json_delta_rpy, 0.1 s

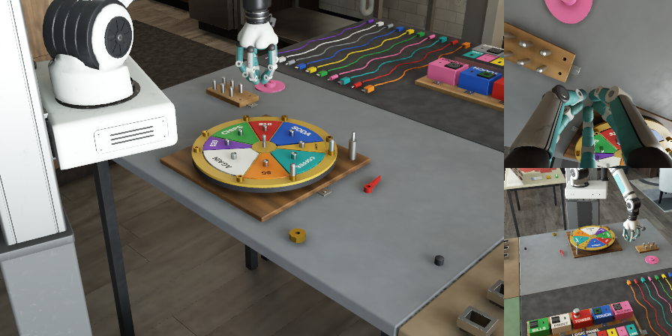R 545 380 98, 0 0 -100, -20 -98 0, 17, tips 0 -17 146, 15 -5 146, 10 14 147, -9 13 146, -16 -5 146. Base. Camera -122 -1047 725, 36 79 -50, 91 -42 -2

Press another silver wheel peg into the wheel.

{"arm": {"position": {"x": -0.5, "y": 24.8, "z": -6.8}, "rotation": {"roll": -0.2, "pitch": 0.4, "yaw": 0.7}}}
